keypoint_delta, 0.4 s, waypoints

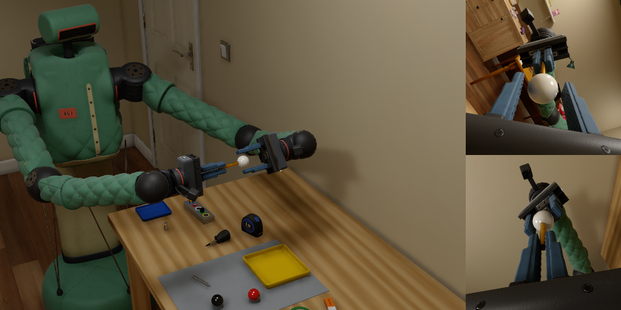R -47 760 1453, 85 2 52, 6 99 -14, 8. L 19 760 1494, -85 -1 -52, -30 -80 51, 47. Camera 1117, -1 44 90, 100 2 0

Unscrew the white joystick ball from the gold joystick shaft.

R499500499510511484491486515 L499500499485552523515449477
